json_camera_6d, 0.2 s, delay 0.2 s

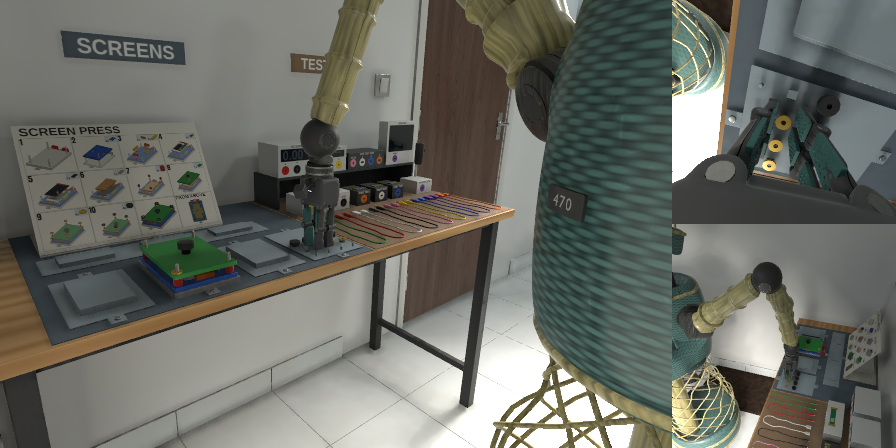R -41 34 1008, -3 96 28, -65 -23 72, 24. Base. Camera 349, 3 -96 -29
{"arm": {"position": [-0.041, 0.034, 1.008], "rotation": [-0.756, 0.167, -0.633, -0.654, -0.232, 0.720], "gripper": 0.024}, "base": [0.000, 0.000, 0.000]}

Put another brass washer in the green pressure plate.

{"arm": {"position": [-0.040, 0.034, 1.008], "rotation": [-0.756, 0.165, -0.634, -0.654, -0.232, 0.720], "gripper": 0.012}, "base": [0.000, 0.000, 0.000]}
